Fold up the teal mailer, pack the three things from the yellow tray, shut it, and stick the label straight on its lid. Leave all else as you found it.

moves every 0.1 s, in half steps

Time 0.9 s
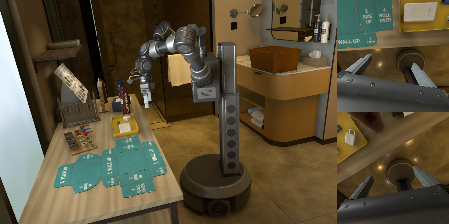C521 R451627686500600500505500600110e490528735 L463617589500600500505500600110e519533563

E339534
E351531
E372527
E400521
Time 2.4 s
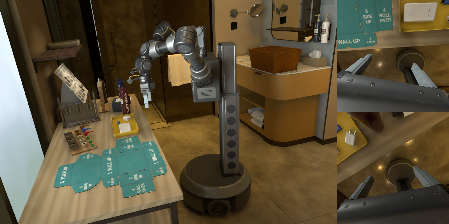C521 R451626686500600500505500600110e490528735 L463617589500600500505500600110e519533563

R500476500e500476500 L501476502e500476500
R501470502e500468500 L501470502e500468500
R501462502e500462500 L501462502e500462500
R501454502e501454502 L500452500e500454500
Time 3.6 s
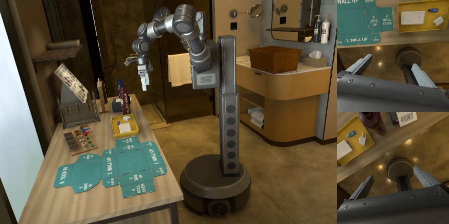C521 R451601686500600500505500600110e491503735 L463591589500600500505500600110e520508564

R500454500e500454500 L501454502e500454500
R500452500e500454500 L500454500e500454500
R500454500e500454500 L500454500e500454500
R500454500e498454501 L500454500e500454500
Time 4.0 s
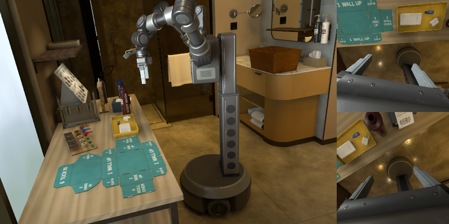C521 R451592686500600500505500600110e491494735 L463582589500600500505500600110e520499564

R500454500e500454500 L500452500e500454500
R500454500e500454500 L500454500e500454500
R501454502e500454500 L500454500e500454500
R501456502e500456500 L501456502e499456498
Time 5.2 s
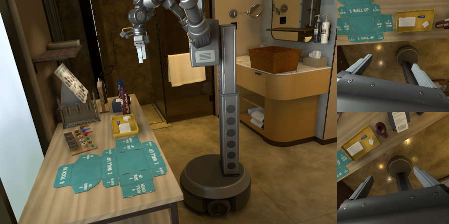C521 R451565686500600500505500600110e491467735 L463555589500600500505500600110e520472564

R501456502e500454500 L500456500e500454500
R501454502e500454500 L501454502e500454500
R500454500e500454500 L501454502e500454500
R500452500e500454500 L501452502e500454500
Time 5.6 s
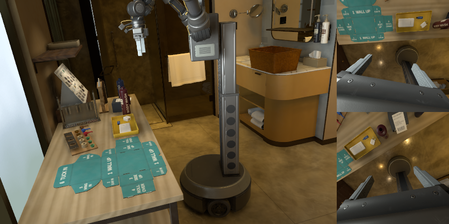C521 R451556687500600500505500600110e491458735 L463546589500600500505500600110e520463564

R500454500e500454500 L500454500e500454500
R500454500e500454500 L500454500e500454500
R500456500e498454501 L500456500e499454498
R501462502e496456500 L500460500e498458497
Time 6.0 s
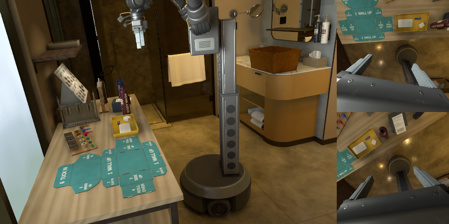C521 R451547686500600500505500600110e491449735 L463537589500600500505500600110e520454564

R501470502e495462499 L500468500e495464496
R500478500e497472499 L500478500e498474497
R500486500e499486498 L500488500e500486500
L500494500
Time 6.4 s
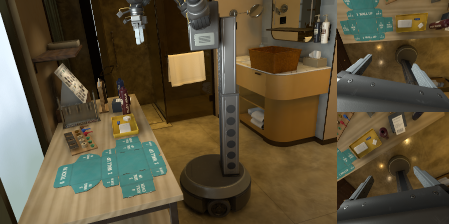C521 R451543687500600500505500600110e490444735 L463533589500600500505500600110e519449563

hold
hold
hold
B500500502
B500500507
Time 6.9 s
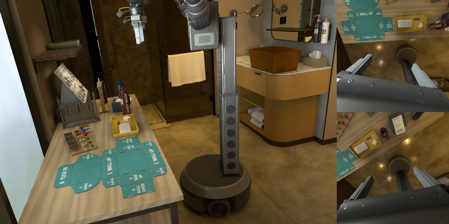C521 R451542686500600500505500600110e490444735 L463532589500600500505500600110e519449563

B500500514
B501500521
R502498496 L503498498 B501500528
B501500534
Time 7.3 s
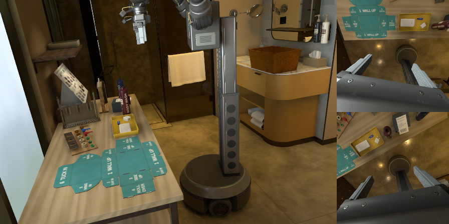C521 R452542680500600500499500600110e487444731 L469532584500600500499500600110e526449561

B501500540
L502500499 B501500546
L502500499 B501500551
R502500499 B501500557
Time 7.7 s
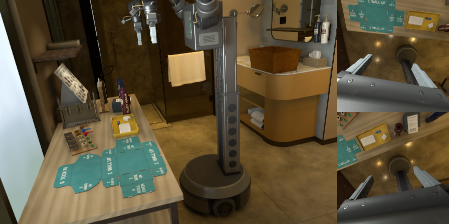C521 R454542665500600500486500599110e483444720 L483532572500600500486500599110e544449557

B502500561
B502500568
B502500570
B502500575
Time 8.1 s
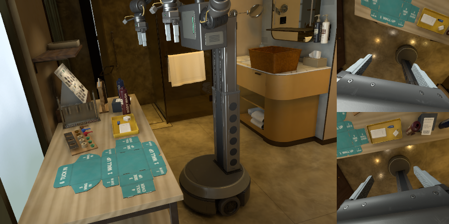C521 R460542645500600500468500595110e479444704 L507532559500600500468500595110e569449555

L502498502 B502500578
B502500582
R502498500 B502500583
L502500500 B502500586
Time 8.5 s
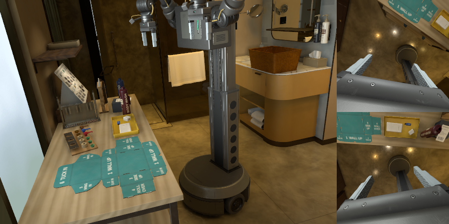C521 R474542622500600500447500585110e478444684 L539532549500600500447500585110e600449560

L502500500 B503500588
B503500589
B502500588
B502500590
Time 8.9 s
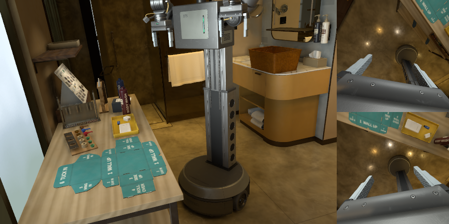C521 R494542600500600500427500568110e482444662 L576533547500600500427500568110e632449573

B502500589
B503500588
B502500586
B502500584
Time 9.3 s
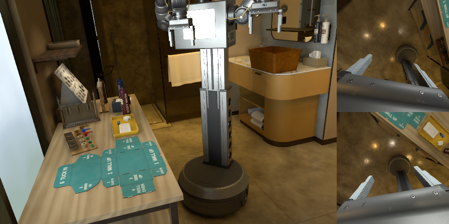C521 R519542586500600500412500548110e492444641 L612532554500600500412500548110e659449594

B502500582
B503500579
L499498502 B502500575
B502500571
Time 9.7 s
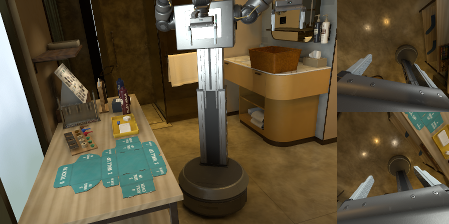C521 R544542578500600500403500526110e505444626 L641532568500600500403500526110e679449618

B502500566
B502500561
B501500557
B501500551
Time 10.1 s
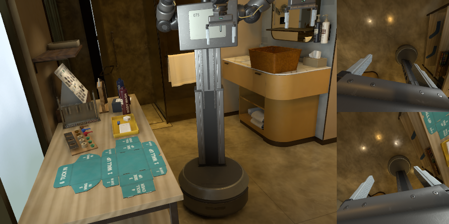C521 R565542576500600500400500508110e517444616 L662532584500600500400500508110e690449640

B502500546
L497500499 B502500540
R497500499 L496500497 B501500533
B500500526
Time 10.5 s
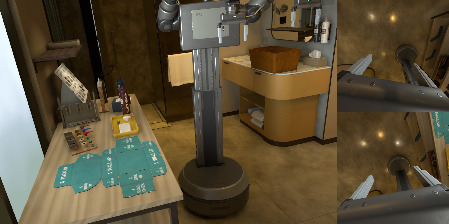C521 R578542576500600500400500496110e526444611 L674532596500600500400500496110e695449655

R496500500 B500500520
B501500514
R496500500 L497498499 B501500508
B503500503
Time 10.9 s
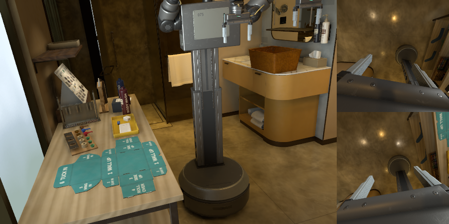C521 R583542577500600500400500492110e530444609 L678532602500600500400500492110e696449660

B508500500
B518500499
B528500500
B537500500
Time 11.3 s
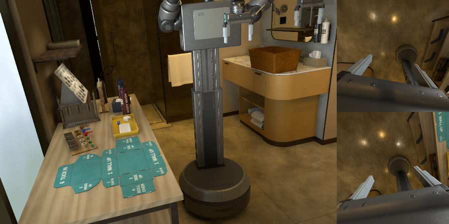C521 R583542572500600499400500492110e530443602 L678532596500600500400500492110e696448654

B545500501
B552500501
B558500501
B563500501
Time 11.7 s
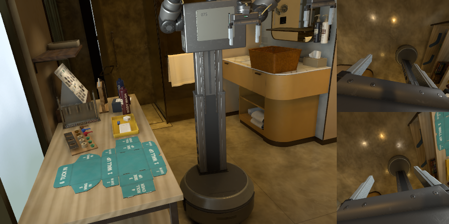C521 R585542550500600500400500492110e532444581 L680532574500600500400500492110e698449633

B568500501
B572500501
B573500500
B573500500
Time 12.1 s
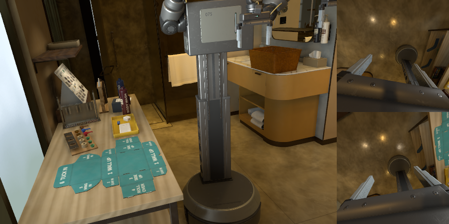C521 R587542521500600500400500492110e534443552 L682532545500600500400500492110e701448604

B572500500
B570500500
B565500500
R500498504 B560500500
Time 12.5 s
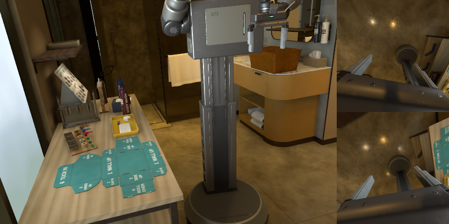C521 R590542491500600500400500492110e537444523 L685532515500600500400500492110e703448575

B556500500
B549500501
B541500501
B533500500
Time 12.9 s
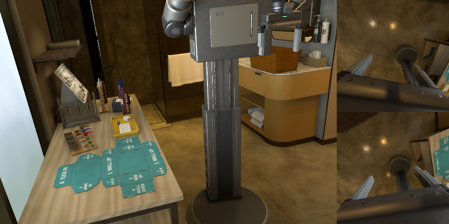C521 R592542470500600500400500491110e539444502 L687533494500600500400500491110e705448554

B525500500
B515500500
hold
B501500495
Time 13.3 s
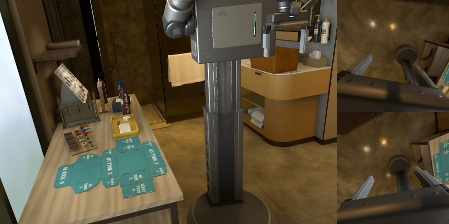C521 R593542462500600500400500491110e539444495 L687533487500600500400500491110e705448547

B502500488
B504500479
B506500471
R495504489 L495502489 B507500464
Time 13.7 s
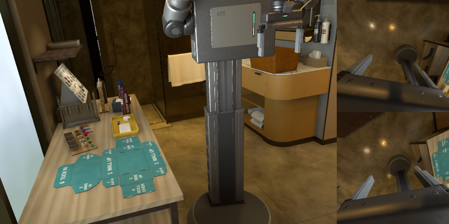C521 R587542462500600500400500496110e535443496 L683532482500600500400500496110e704449539

R495502494 B509500457
B510500451
B511499445
B512499439
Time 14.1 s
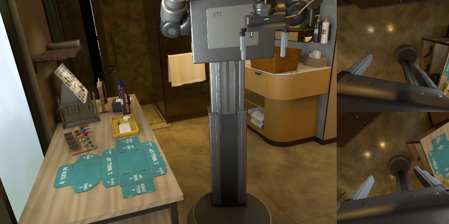C521 R571542456500600500401500510110e524443497 L668532462500600500401500510110e697448516

R497500499 L497500499 B513499434
B514499428
B515499424
B516499421
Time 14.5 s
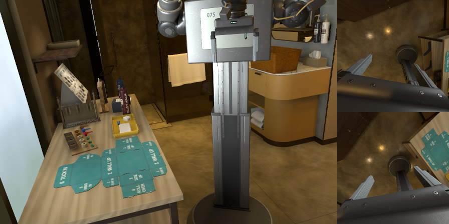C521 R546542452500600500405500530110e509443502 L643533438500600500405500531110e683448486

L496498501 B517499418
B517499416
B518498413
B517498414
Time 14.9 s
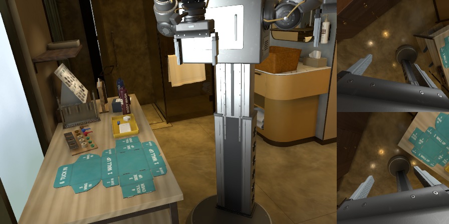C521 R517542455500600500415500553110e493443512 L607532418500600500415500553110e657448454

B518498413
B517498415
B517498416
R501498504 B517498417
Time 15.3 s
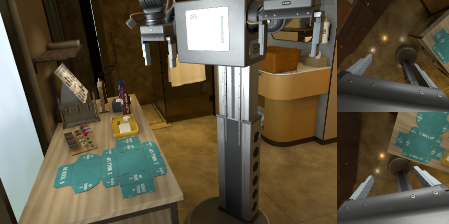C521 R488542465500600500431500572110e479443527 L566532406500600500431500572110e623448429

B516498421
B515499425
B514499429
B514499433
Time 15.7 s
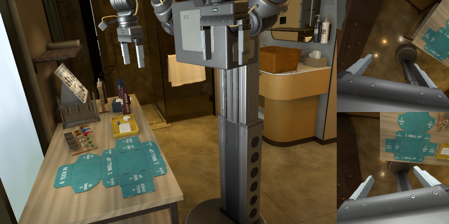C521 R465542480500600500449500586110e471443541 L528532405500600500449500586110e590448415

B513499436
B511499443
R500500500 L502500500 B510499449
B509499456
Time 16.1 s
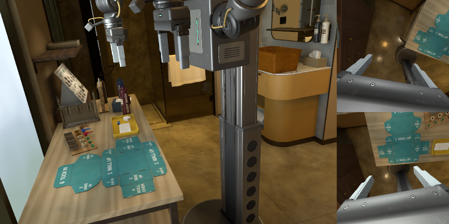C521 R450542494500600500464500593110e466443554 L500532410500600500464500593110e562448409

L504498500 B507499465
B505499472
L506498499 B504499479
R506498499 B503499486
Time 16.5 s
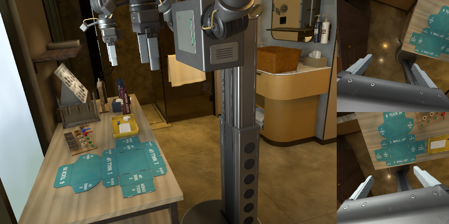C521 R444542502500600500472500596110e465443561 L486532414500600500472500596110e548448407

R503498497 L504500499
R502500498
hold
hold
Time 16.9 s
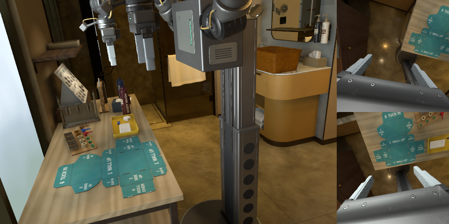C521 R443542503500600500473500596110e465444561 L485532414500600500473500596110e546448407

hold
hold
hold
R511510493493504489460 L495510503505508505460 B500500500
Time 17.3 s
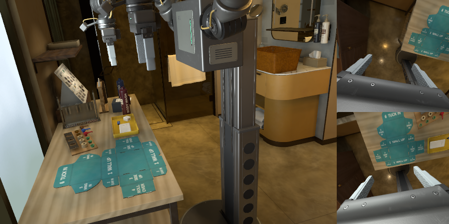C521 R443542503500600500473500596110e465444561 L485532414500600500473500596110e546449407

R522518487487508478460 L493520504513516511460
R531526483483510471460 L489530505518522516460
R533528480482512467460 L487532505519524520460
R534526480482514465460 L485534507517524521460
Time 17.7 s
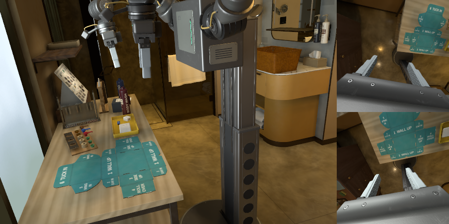C521 R449547500516598490480513597063e454449566 L483537415491599511486488598076e551456401

R535524484482514463460 L486532509517522521460
R536518486482514465460 L488530511515520521460
R534518488484516465466 L488530511515518521460
R532514489486518464500 L489530513513516522467
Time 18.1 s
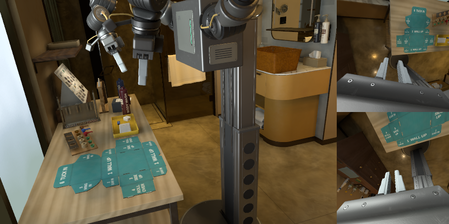C521 R455551497537590477495527596006e441460574 L480543417479595523503477597018e557469393

R530512489486518464500 L490530510513514522500
R528510490488518464500 L488530511511514522500
R528506490488518464500 L488528511509512523500
R527506492490518463500 L490528512509510521500
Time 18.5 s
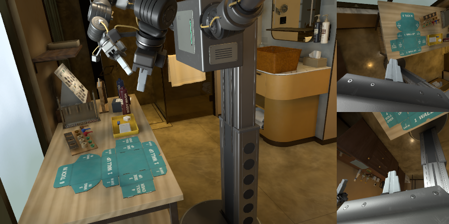C521 R461553494554576464514534593000e431474582 L478549419469589533516471594000e562482388

R523504495492518463500 L490526512509510523500
R521502495492518463500 L490528512507508521500
R521500493492518463500 L490528512507508521500
R519500494494520462500 L490528512507506521500
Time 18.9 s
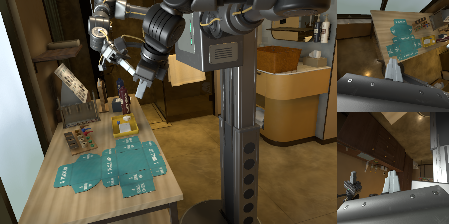C521 R466553493565559453534533588000e424488589 L476555421459582539526469592000e567499385

R516500497496520462500 L489526515507506521500
R514498497496518462500 L489524515504504520500
R512498497496518462500 L490524512502502520500
R510498500496518462500 L492526512502502520500
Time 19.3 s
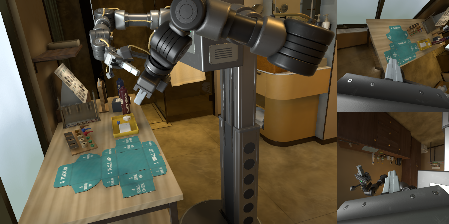C521 R468553492572540443552524582000e421504596 L474560424449574544533470589000e567528385

R506498501498518464500 L495526513502502518500e517580521
R506498501498518462500 L493524514502500518500e519562520
R504496499498518462500e502568528 L492524512502500518500e523554521
R502498502498516462500 L492524512502500518500e524552523
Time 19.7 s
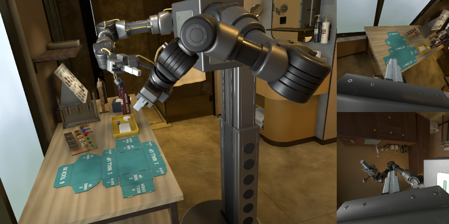C521 R470552492572521433566510574000e421518603 L472565426440566545537473589000e570542390

R500498502500516461500 L494524511502498518500e526552527
R498500502500516461500 L494524511502496518500
R495498503500516461500 L494522511502496516500
R493500506500516461500 L492522512500496516500
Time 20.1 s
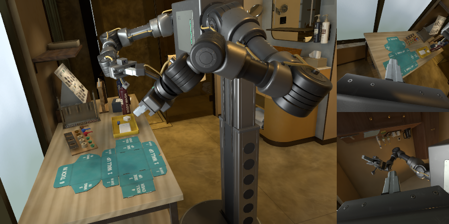C521 R469552492567503426574492567000e422531608 L471569428432558545539476589000e575552395

R491502506502516461500 L492524512500496516500
R491504506502516461500 L494524511499496515500
R489502507502514461500 L496524511499494515500
R489504507500514461500 L496524511499494515500
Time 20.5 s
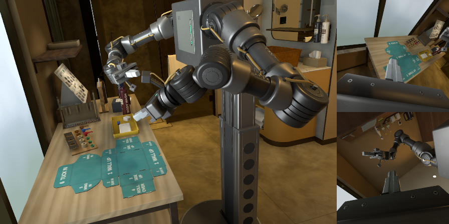C521 R467553493558487419576472559000e426544614 L470574430425551543538481590000e578563402

R487506507500514461500 L496524511499492513500
R486508509502516461500 L496522511499492513500
R484508510502514461500 L496524511496492511500
R482508510502514461500 L497526513498492511500
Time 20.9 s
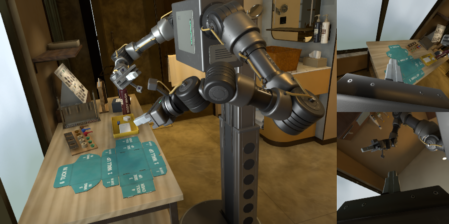C521 R464554495544474414571452551000e432556618 L469579432419545538535485592000e581572411

R482512512500514461500 L497526513498492511500
R480514513499514459500 L496526511498492511500
R480516513499512459500 L498524511496490511500
R478514513501512459500e534540517 L498524511496490509500
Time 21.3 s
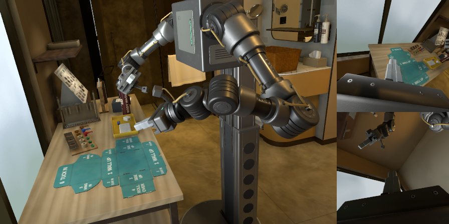C521 R461556497528464411560434545000e440566622 L469584435414539533531489594000e584580421

R481516515502512461500e533536517 L498524511498490509500
R483516514500512465500 L498522511497492507500
R484516512500510471500 L500520508497492507500
R489508507500506482500 L499512506
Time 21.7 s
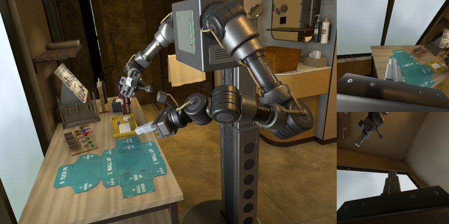C521 R457559500513460409545421541000e446573626 L468588437410535527526492596000e586586430

hold
R500500500
hold
hold
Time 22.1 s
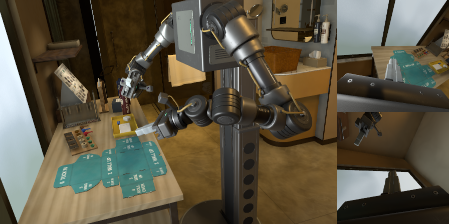C521 R456560500510460409543419540000e447574626 L468589437410535526525492597000e586587432

Le507488486
Le523466464
Le533444446
Le532434440
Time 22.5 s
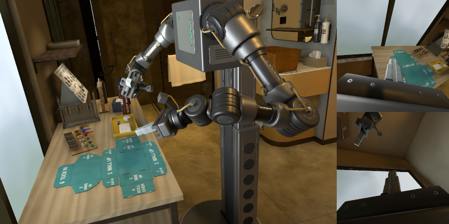C521 R457560500510460409543419541000e447574626 L468589437410535526525492597000e590582426

Le525432439
Le517430439
Le509430441
R495506505500504490500 L499506504500498502500e507460468
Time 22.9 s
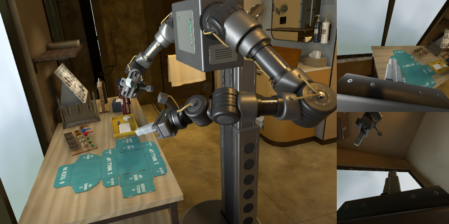C521 R457560500510460409543419540000e447573626 L468589437410535526525492597000e593568414

R488514511500508480500 L500514508498494502500
R484522518499510467500 L500522510497490505500
R480524521498512464500 L503522512497490505500
R480528523497512460500 L501526514497490505500
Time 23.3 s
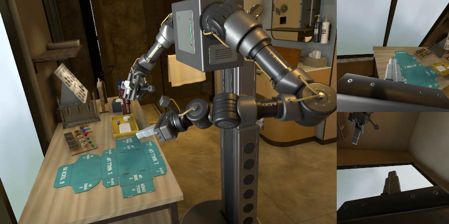C521 R454563503497459409530413539000e453579629 L468592438408533521520494598000e595571418

R478530521498514462500 L501526514497490503500
R478532521498514462500 L501528512497488503500
R479532523498512462500 L501528512498488502500
R481534525497512460500 L501530514498488500500
